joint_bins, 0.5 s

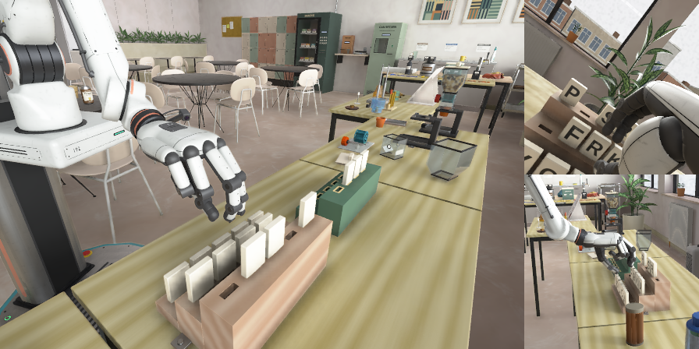R joints 20 27 129 16 -47 11, 663 -210 146, 43 -18 -88, 81 -34 47, 40, tips 22 36 176, 34 98 178, 9 97 178, -14 57 93, -30 56 84. Torso joints 533. Base. Camera 838 -606 418, -22 88 -43, 97 26 2

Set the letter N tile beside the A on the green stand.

176 140 127 62 119 160 75 128 128 128 128 128 128 128 128 128 128 128 128 128 128 128 128 128 128 128
